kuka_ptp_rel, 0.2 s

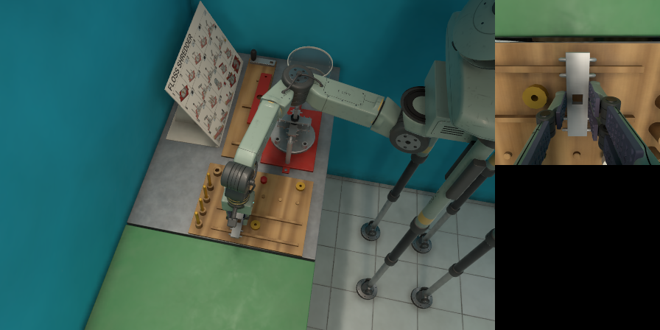R joints 14 97 -89 94 -83 90 -10, 678 297 835, 0 0 -100, 100 0 0, 26. Torso joints 610. Base. Camera 534 832 2009, 11 -52 -84, -98 -21 0

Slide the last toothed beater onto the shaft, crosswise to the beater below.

PTP_REL {A1 0.48, A2 1.27, A3 1.33, A4 0.30, A5 1.33, A6 1.15, A7 0.01}
GRIP(17.5)
